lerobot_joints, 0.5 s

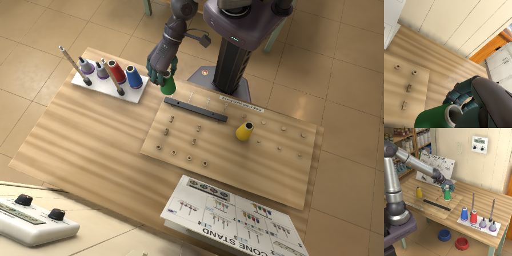R joints -55 17 -59 123 53 17 -45, 492 32 213, 0 0 -100, 100 1 0, 38, tips 15 20 124, 21 73 125, 4 72 125, -13 66 121, -28 69 109. Torso joints 754. Base. Camera 764 361 871, -27 -20 -94, -65 76 2
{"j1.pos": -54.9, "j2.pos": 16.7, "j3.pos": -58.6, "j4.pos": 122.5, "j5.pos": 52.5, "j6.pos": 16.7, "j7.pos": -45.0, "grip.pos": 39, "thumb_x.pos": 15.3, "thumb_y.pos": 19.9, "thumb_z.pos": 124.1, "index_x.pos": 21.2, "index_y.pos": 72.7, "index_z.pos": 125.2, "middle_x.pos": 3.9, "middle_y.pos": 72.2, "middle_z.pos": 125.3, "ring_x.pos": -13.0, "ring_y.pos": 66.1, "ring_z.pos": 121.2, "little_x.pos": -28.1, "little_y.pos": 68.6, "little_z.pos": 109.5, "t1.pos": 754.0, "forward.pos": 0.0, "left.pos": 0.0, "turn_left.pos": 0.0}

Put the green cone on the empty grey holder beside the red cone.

{"j1.pos": -38.1, "j2.pos": 21.8, "j3.pos": -64.1, "j4.pos": 114.5, "j5.pos": 53.5, "j6.pos": 26.0, "j7.pos": -45.5, "grip.pos": 24, "thumb_x.pos": 16.1, "thumb_y.pos": 33.4, "thumb_z.pos": 121.4, "index_x.pos": 20.8, "index_y.pos": 63.7, "index_z.pos": 123.4, "middle_x.pos": 4.1, "middle_y.pos": 66.2, "middle_z.pos": 123.7, "ring_x.pos": -13.0, "ring_y.pos": 66.0, "ring_z.pos": 121.3, "little_x.pos": -28.0, "little_y.pos": 68.4, "little_z.pos": 109.4, "t1.pos": 754.2, "forward.pos": -0.1, "left.pos": 0.1, "turn_left.pos": 0.0}
